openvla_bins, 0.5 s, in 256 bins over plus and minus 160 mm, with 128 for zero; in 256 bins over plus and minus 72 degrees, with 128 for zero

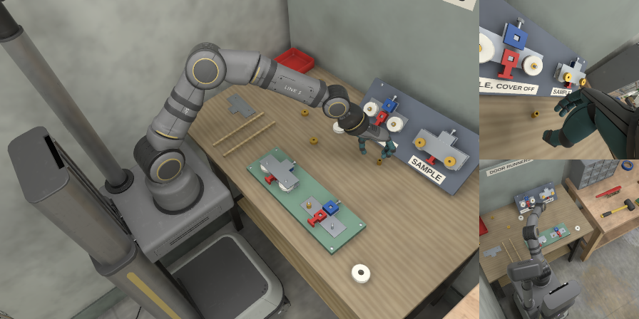R 362 -21 995, 17 62 76, 96 9 -28, 37, tips 13 15 104, 18 64 106, 3 64 105. Base. Camera 891, -17 -61 -77

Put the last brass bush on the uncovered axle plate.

139 140 149 127 126 126 117 128 128 128 128 128 128 128 128 128 128 128 128
